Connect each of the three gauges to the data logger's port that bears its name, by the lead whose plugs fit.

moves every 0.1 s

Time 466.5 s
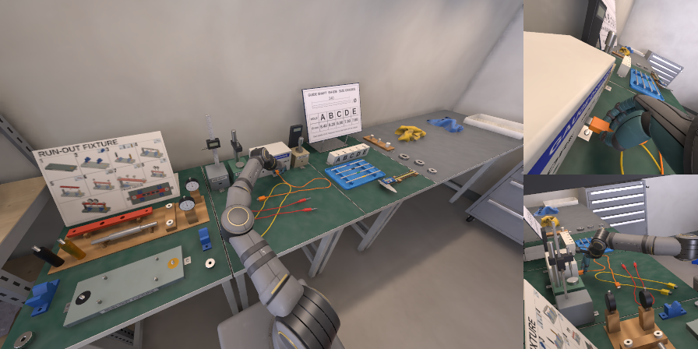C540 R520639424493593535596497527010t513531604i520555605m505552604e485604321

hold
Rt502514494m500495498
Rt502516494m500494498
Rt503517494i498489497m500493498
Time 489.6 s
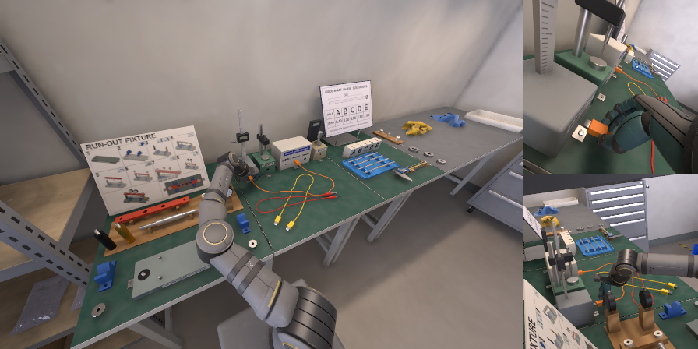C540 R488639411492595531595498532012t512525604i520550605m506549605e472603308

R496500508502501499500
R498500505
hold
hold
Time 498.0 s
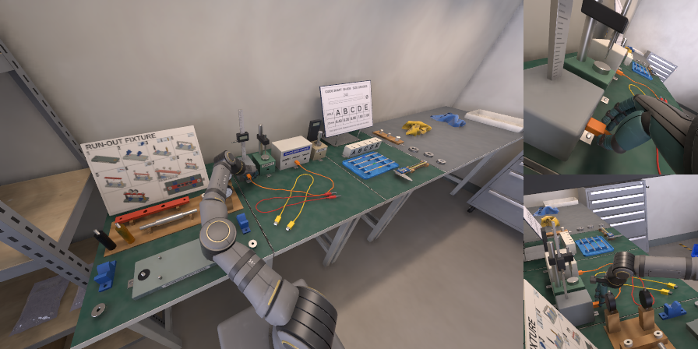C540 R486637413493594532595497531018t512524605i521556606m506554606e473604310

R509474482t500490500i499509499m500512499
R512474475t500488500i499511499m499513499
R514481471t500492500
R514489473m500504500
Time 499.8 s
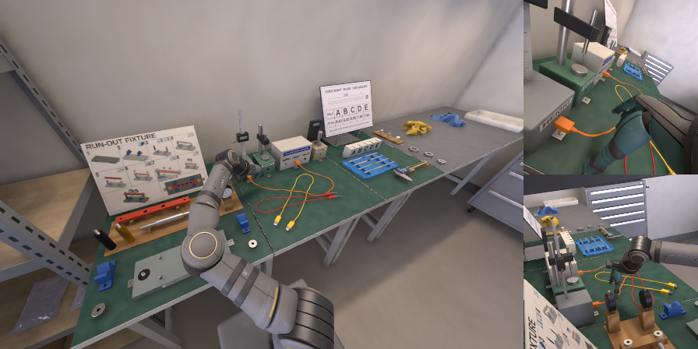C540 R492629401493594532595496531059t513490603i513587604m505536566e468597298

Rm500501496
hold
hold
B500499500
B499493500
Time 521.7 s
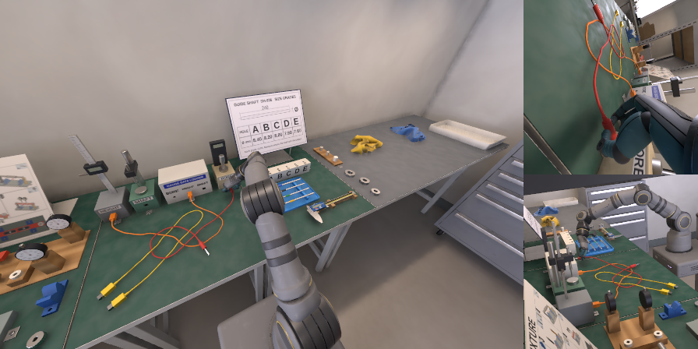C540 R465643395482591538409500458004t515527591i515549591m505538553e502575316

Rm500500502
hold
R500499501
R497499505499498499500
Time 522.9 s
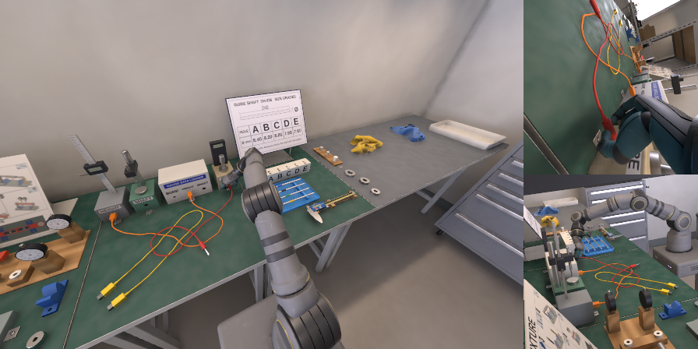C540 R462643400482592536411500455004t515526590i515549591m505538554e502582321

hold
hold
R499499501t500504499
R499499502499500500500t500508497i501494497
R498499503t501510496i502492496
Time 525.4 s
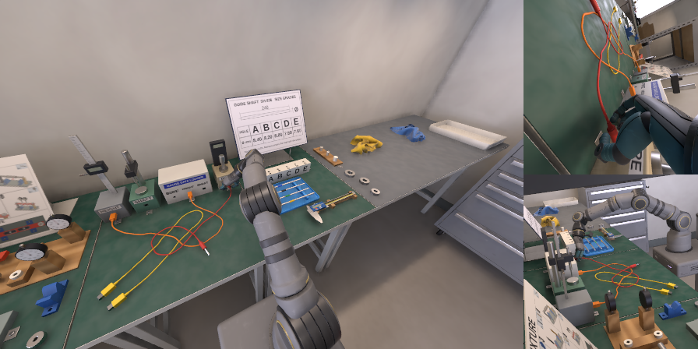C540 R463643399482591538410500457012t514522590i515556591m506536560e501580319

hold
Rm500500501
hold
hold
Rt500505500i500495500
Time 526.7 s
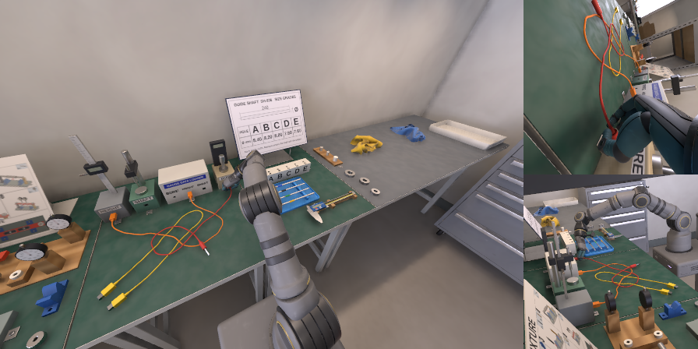C540 R463643397482591538409500458000t514529591i516545592m506536562e501578318

R499500506t500504500i500501500
R498499508t500500499i500499499
R498499509t500501498i501495498m500500499
R497499509t500503498i501492497m500500497
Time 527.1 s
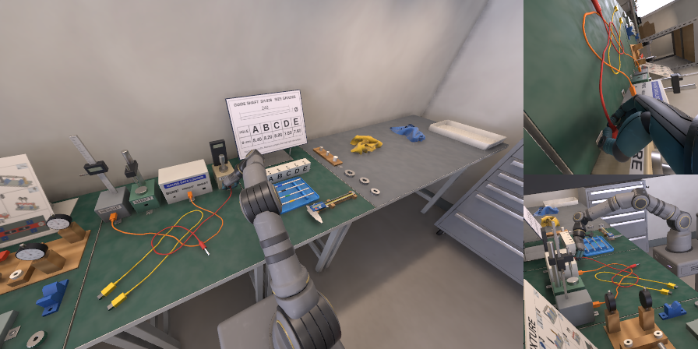C540 R463643399482591538410500457000t516530590i516545591m506536562e501580320

R496499511t500505497i501493497
R496498513t499506498i501493497m500500497
R495498514t499507497i501493496m500500497
R497498513t499507497i502492496
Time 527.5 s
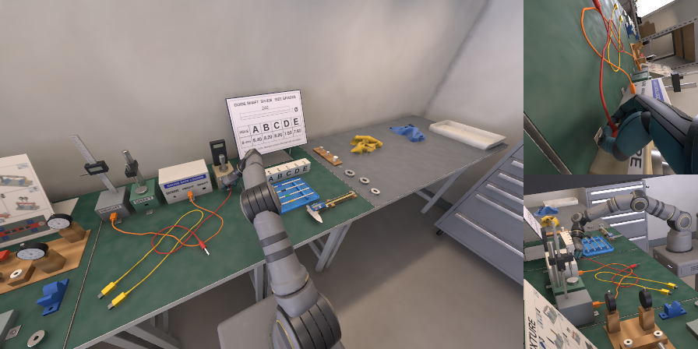C540 R462644402482591538410500457000t517532589i516544590m506537558e501583322

Rm500500497
Rt499507497
Rm500500497
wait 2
R499497508
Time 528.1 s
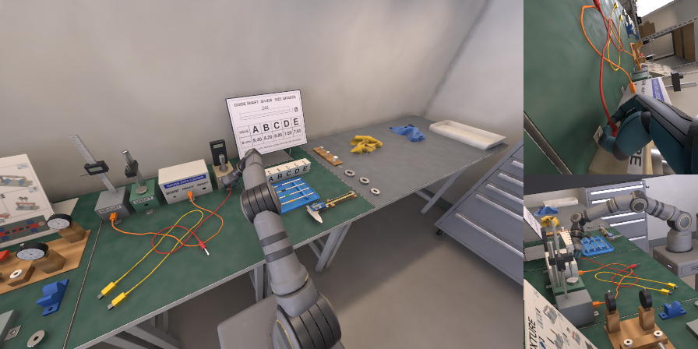C540 R462644402482591538410500457000t517533589i516543590m506537554e501583323

R498497509i502492496m500501499
hold
R499497509
R499497509
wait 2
R500497506t498505497i501493497
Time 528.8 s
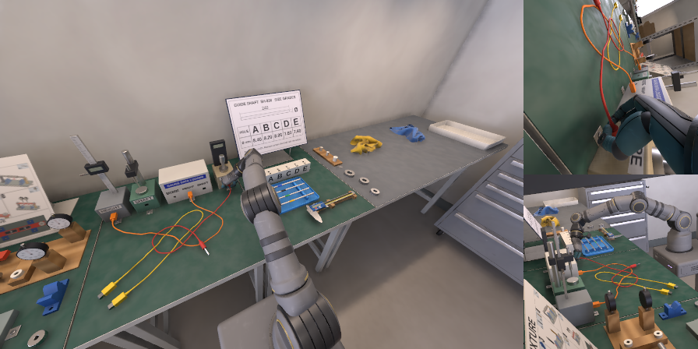C540 R461644403482591538410500457000t518533589i516543590m506538553e501584324

R500498504t498503498i501494498
R500499501t497502499i500495499
R500501499t497501500i499496499
R501500499i500497499
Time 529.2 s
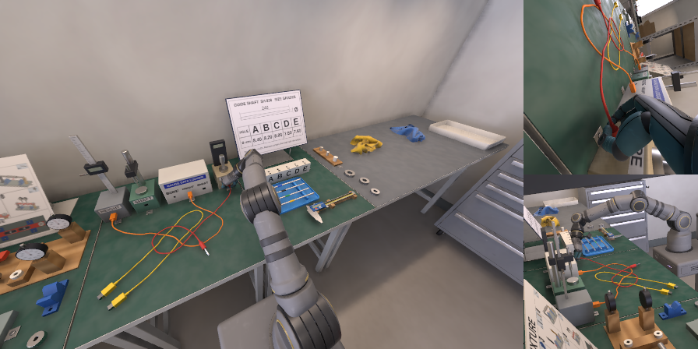C540 R461644402482591538410500457000t517532589i516543591m506537553e501583322

R501500499m500500501
hold
Rm500500502
R500499500t499501500i500498500
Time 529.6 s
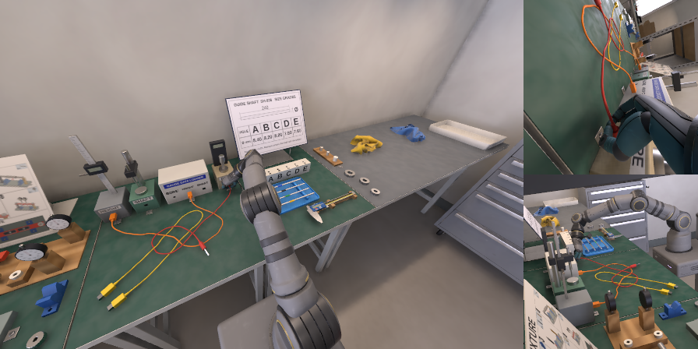C540 R462644401482591538409500458000t516532589i516542591m506537554e501582321

Rm500500502
hold
Rm500500502
R501499500t499499500i500502499m500499502
Rt499494501i499509500m500499503
R501499499t499491501i498513500
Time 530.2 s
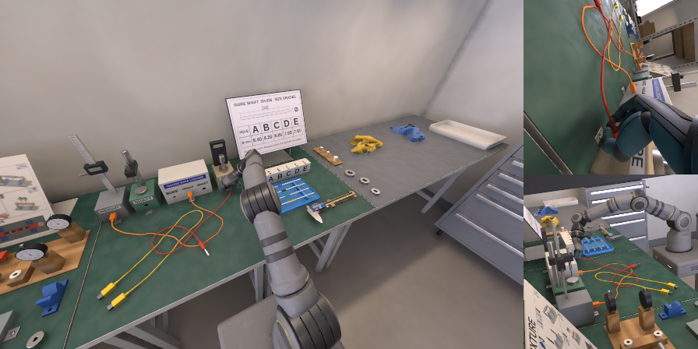C540 R462644401482591538409500458000t515529590i516547591m506536558e501582321

Rt499491501i498513501
R501502499i499508500m499500504
R500504501t500498500i500503500
R500505502
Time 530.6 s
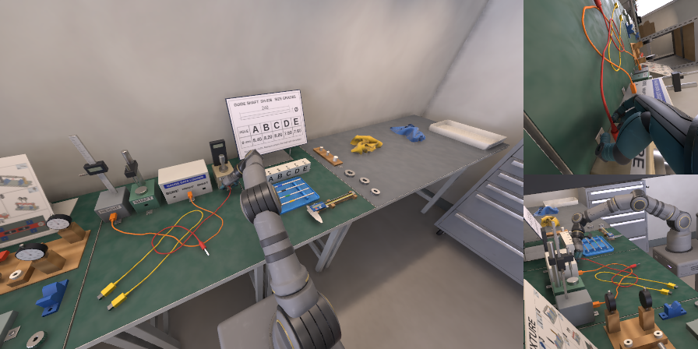C540 R462644401482591538409500458011t514523591i514557591m505536560e501582321

R500506503
Rm500501503
hold
hold
R501502501
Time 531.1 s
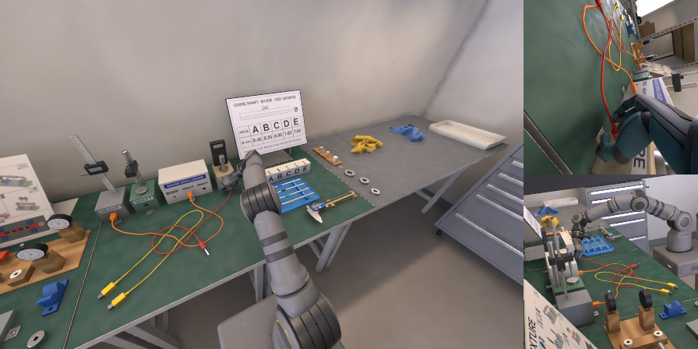C540 R462645401482590538410500457011t514523591i515557592m505536559e501582322

R502499499m500501505
R503496497
R503494496m500501505
hold
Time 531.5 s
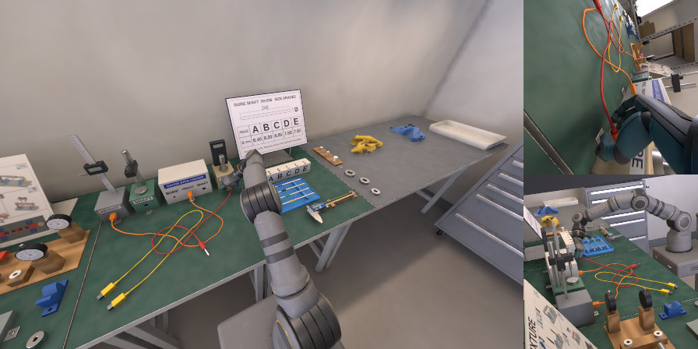C540 R463643400482591538409500458011t514523591i515557592m505537564e501581321

Rm500499500
Rm500500498
hold
Rm500500498
Rt500503500i500497500
Rt500505500i500495500
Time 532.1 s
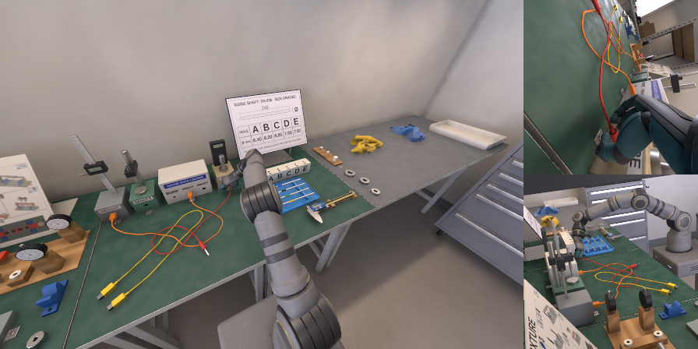C540 R463643400482591538409500458011t514523591i515556592m505537562e501580320

hold
Ri500495500
Ri500495500
Rt500501500i500495500
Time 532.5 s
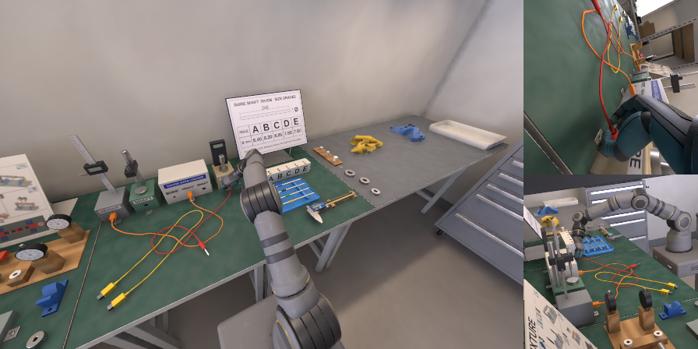C540 R463643400482591538409500458003t514528591i515550592m505537562e501580320

Rt500501500i501495500
Rt500503500i501495500
Rt500504500i500500499
Rt500504500
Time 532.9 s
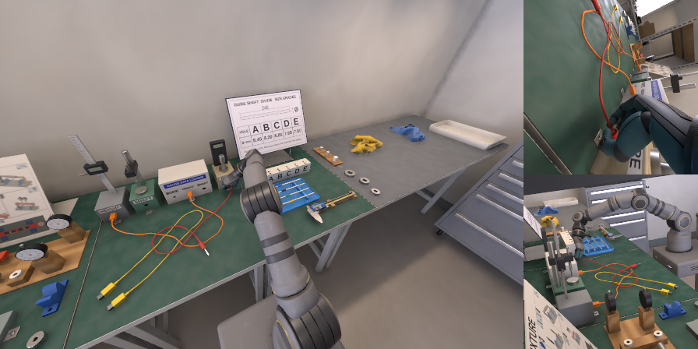C540 R463643400482591538409500458000t514530591i516546592m505537562e501580320

Rt500504500
Rt500504500
Rt500501499i500498500
Rt501503497i501495498m500500498
R500499501m500500497
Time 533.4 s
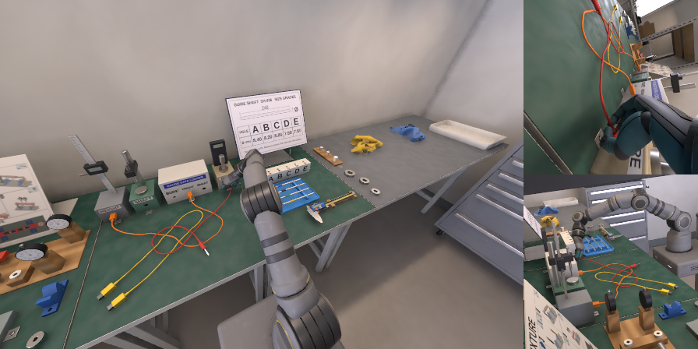C540 R463643400482591538409500458000t514533591i515548592m505537562e501580320

R499499503i501495498
R498498505m500500497
R497498507t500504498
R497498509t500505498i501495498m500500497
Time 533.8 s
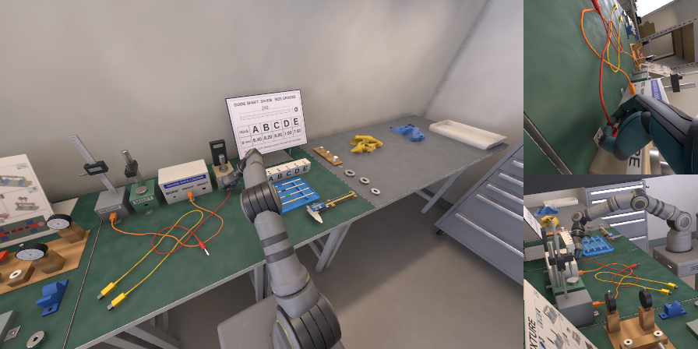C540 R462643401482591538410500457000t516533590i516546591m505537558e501582321

R497497510t499506497i501494497
R497497511m500500497
R497497510501501501500t500507496i501493496
Rt500508496i501492496m500500498
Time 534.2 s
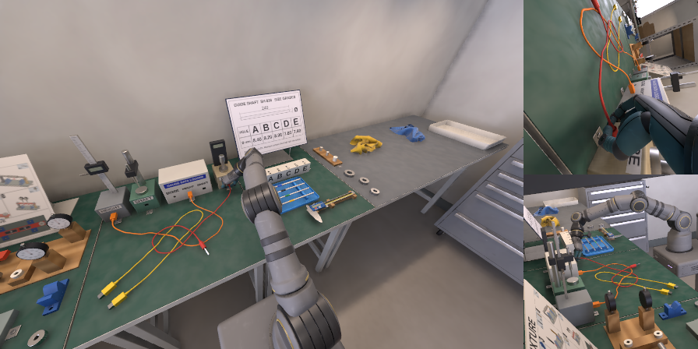C540 R462643402482591537410500457000t517533589i517546591m505537555e501583323

R498496510t499508496m500501498
hold
hold
R498497506t498506497i499493497
R499498503t498505498i499494498
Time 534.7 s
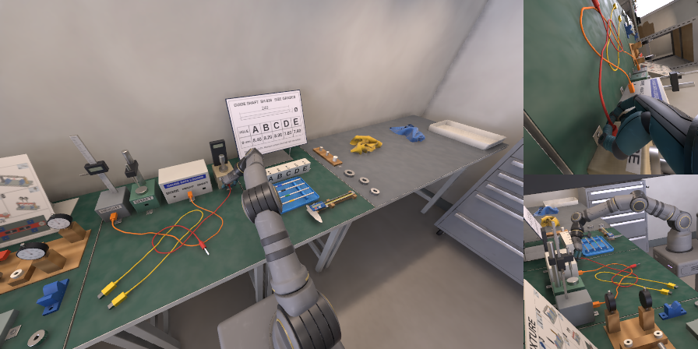C540 R462643402482591538410500457000t517534589i517546591m505538553e501583323

R500499501t498504498i499496498
R500499501t498503499i500497499
R501499500t499502499
R501499500
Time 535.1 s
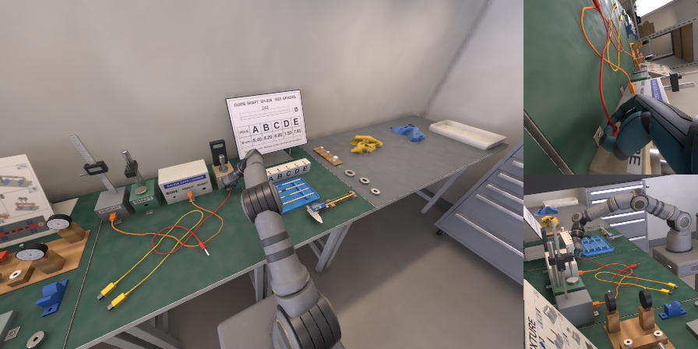C540 R462643401482590539409500458000t516533589i516546591m505538553e501581321

Ri500498499m500500501
R500499500i500498499m500499502
Rt499501500
Rm500500502
hold
Ri500498499
R501499500t499496501i500503500m500500502
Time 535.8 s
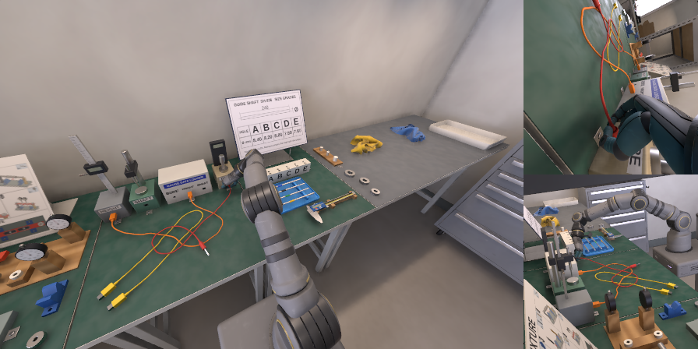C540 R462643401482590539409500458000t515533590i516547591m505537556e501581321

R501499499t498487503i498513501m500499503
Rt497482501i498519500m500500503
R501497498t499483500m500500502
R502489496m500500504
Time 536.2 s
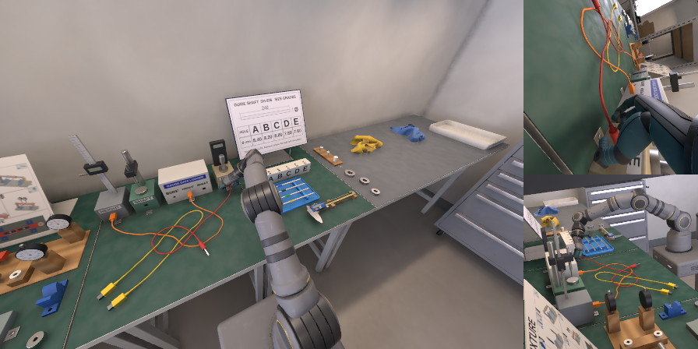C540 R462643400482590538409500458023t513515591i514564592m505537559e501581321

R505479491t500495499
R509474482e500477481
R513475474i500501500
R514482470
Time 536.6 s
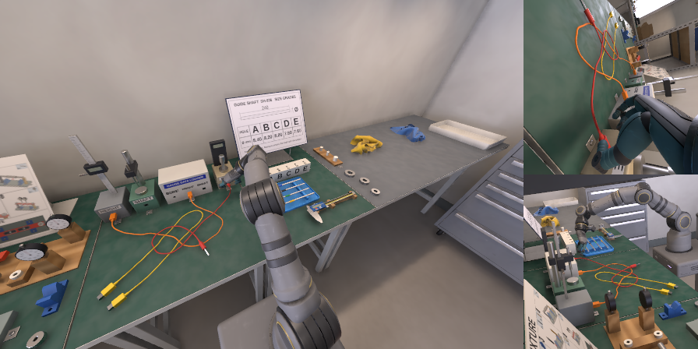C540 R465635394482590539409500458026t513512591i513566592m505537562e502574315

R513489473
R509496482
R504498491
hold
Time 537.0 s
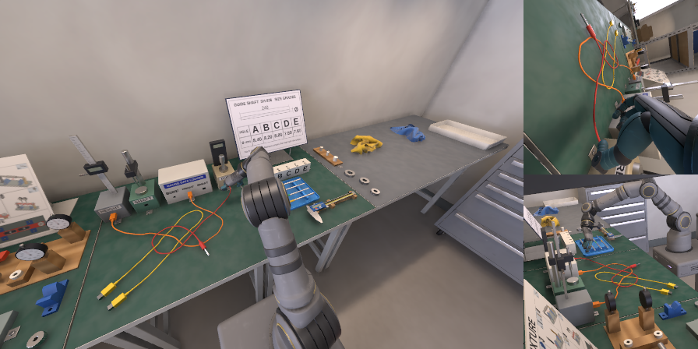C540 R468633388482590539409500458026t513512591i513567592m505537562e503568309

hold
hold
B500503500
B500511500
R500500500 B500524500
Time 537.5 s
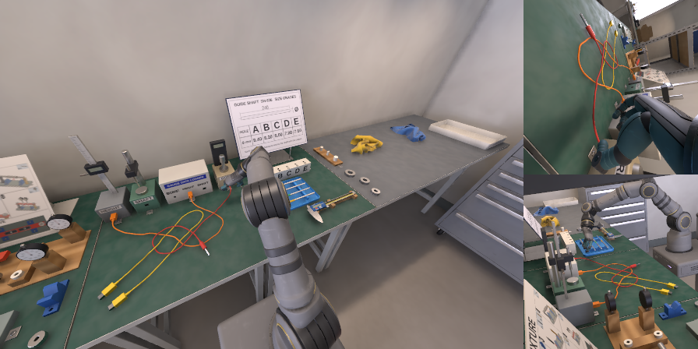C540 R468633388482591538409499458026t513512591i513567592m505537562e503568309

B500538500
B500550500
B500558499
B500564499
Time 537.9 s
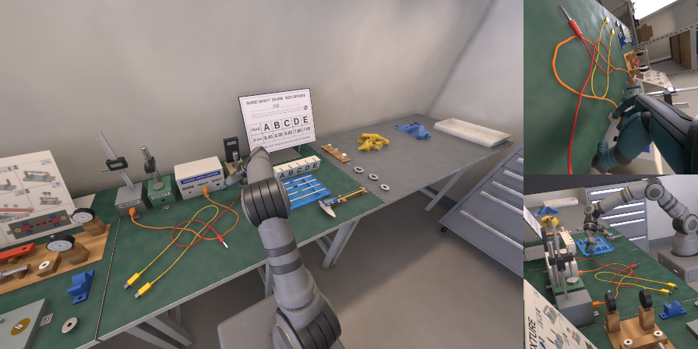C540 R468633388482591538409500458026t513512591i513567592m505537562e503568309

B500568500
B500569500
B501567500
B501562499
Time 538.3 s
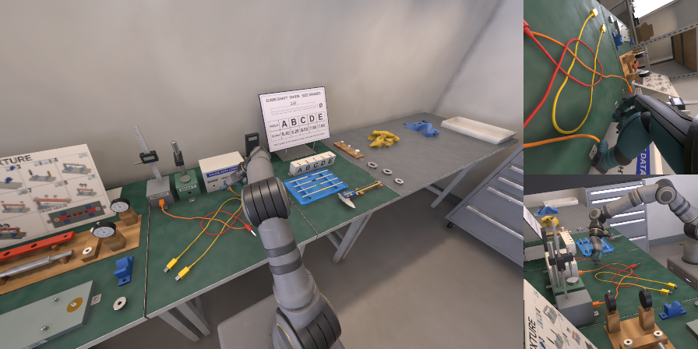C540 R468633388482591539409500458026t513512591i513567592m505537562e504568309

B500555500
B500545500
B500533500
B500519499
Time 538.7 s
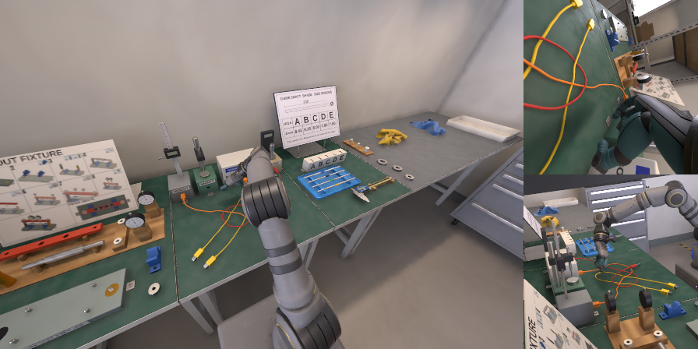C540 R469633389482591539409500458026t513512591i513567592m505537562e504567310

hold
hold
hold
hold
